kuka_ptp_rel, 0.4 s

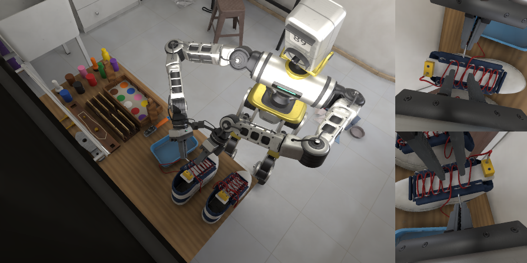R joints 30 77 -41 119 75 -36 -53, 469 -251 909, 61 47 -64, 77 -17 61, 3. L joints 97 -9 -102 85 60 -69 0, 462 -177 935, 57 -23 -79, -78 17 -61, 28. Torso joints 374. Base. Camera 824 -43 1859, -45 -20 -87, -49 87 5

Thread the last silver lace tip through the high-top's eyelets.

R: PTP_REL {A1 -0.02, A2 0.06, A3 0.02, A4 0.07, A5 -0.02, A6 0.03, A7 0.06}
R: GRIP(0.0)
L: PTP_REL {A1 0.03, A2 0.01, A3 0.01, A4 0.07, A5 -0.01, A6 -0.04, A7 0.05}
